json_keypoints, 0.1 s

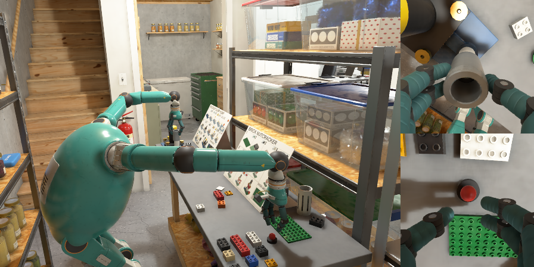R 457 -688 69, 1 1 -100, 12 99 1, 30, tips 0 -24 146, 12 23 147, -12 23 146. L 568 346 147, 0 1 -100, 46 -89 -1, 35, tips 0 26 145, 12 -25 146, -12 -26 147. Base. Camera -228 -1405 683, 47 84 -27, 87 -49 -3
{"right": {"points": [456.5, -689.4, 188.9, 454.0, -713.0, 68.6, 460.2, -663.3, 69.1], "thumb": [0.0, -24.0, 145.6], "index": [11.5, 23.3, 146.8], "middle": [-11.5, 23.0, 146.4]}, "left": {"points": [567.9, 345.1, 266.9, 580.4, 321.7, 146.7, 555.2, 370.2, 147.1], "thumb": [0.0, 26.1, 144.8], "index": [11.5, -25.5, 146.5], "middle": [-11.5, -25.8, 146.5]}, "base": [0.0, 0.0, 0.000]}

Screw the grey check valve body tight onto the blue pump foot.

{"right": {"points": [456.4, -689.4, 188.9, 453.9, -713.0, 68.7, 460.1, -663.4, 69.2], "thumb": [0.0, -24.4, 145.7], "index": [11.5, 23.2, 146.9], "middle": [-11.5, 23.1, 146.3]}, "left": {"points": [567.7, 345.7, 265.8, 572.0, 326.5, 145.8, 563.8, 365.2, 145.8], "thumb": [0.0, 7.4, 138.3], "index": [11.5, -10.8, 141.8], "middle": [-11.5, -10.3, 141.9]}, "base": [0.0, 0.1, 0.000]}
